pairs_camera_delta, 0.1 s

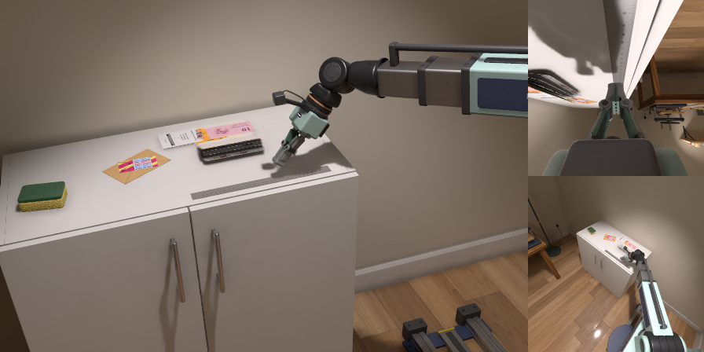R 38 -39 1430, -55 79 28, 31 50 -81, 0. Base. Camera 770, -5 -85 -53

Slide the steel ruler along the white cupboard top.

position x=+2 y=+20 z=+6 rotation rx=-1.0 ry=+1.0 rz=+0.4 | base forward=+0 left=+0 turn_left=+0.0
